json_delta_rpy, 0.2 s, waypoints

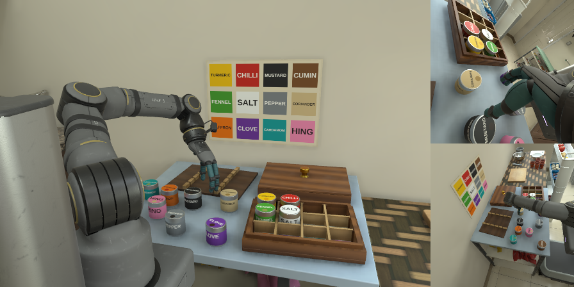R 447 -40 94, 0 0 -100, -75 -66 0, 68, tips 13 -1 105, 18 79 105, 3 80 105. Base. Camera -365 -323 478, 91 29 -30, 29 -95 -3

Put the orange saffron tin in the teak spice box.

{"arm": {"position": {"x": 11.0, "y": 66.2, "z": 0.0}, "rotation": {"roll": 0.4, "pitch": 0.3, "yaw": -2.5}, "grip": 0.85, "thumb": {"thumb_x": 0.1, "thumb_y": -0.6, "thumb_z": -0.1}, "index": {"index_x": -0.1, "index_y": 0.9, "index_z": -0.1}, "middle": {"middle_x": 0.0, "middle_y": 0.2, "middle_z": 0.0}}, "base": {"forward": 0.9, "left": 0.0, "turn_left": 0.0}}
